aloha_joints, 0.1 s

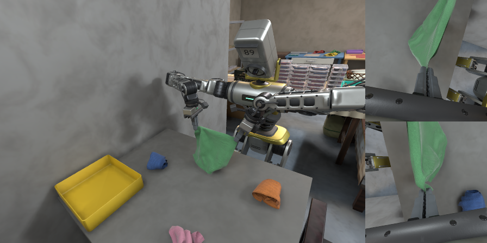R joints 117 61 -101 127 111 -87 -34, 329 -197 185, -2 10 -99, 99 17 0, 2. L joints 122 39 -107 131 109 -53 8, 310 25 187, 7 -42 -91, -99 -17 0, 2. Torso joints 332. Base. Camera 943 330 637, -63 -63 -45, -68 73 -8
[2.134, 0.674, -1.859, 2.291, 1.899, -0.921, 0.137, 0.02, 2.035, 1.063, -1.759, 2.224, 1.940, -1.524, -0.597, 0.02, 0.332, 0.000, 0.000, 0.000]

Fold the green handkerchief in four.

[2.201, 0.604, -1.802, 2.275, 1.984, -0.958, 0.190, 0.05, 2.091, 1.140, -1.714, 2.244, 2.017, -1.600, -0.651, 0.05, 0.331, 0.000, 0.000, 0.000]
